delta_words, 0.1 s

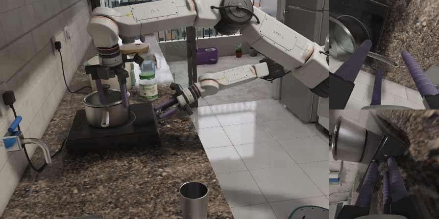R -65 557 1276, -90 36 -25, -15 28 95, 31. L -179 374 986, 0 98 18, 60 15 -79, 80. Camera 595, -3 39 92, 100 7 0

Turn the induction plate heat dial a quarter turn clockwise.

R left 1 down 1 near 1 tipaway 0 open 12 L right 0
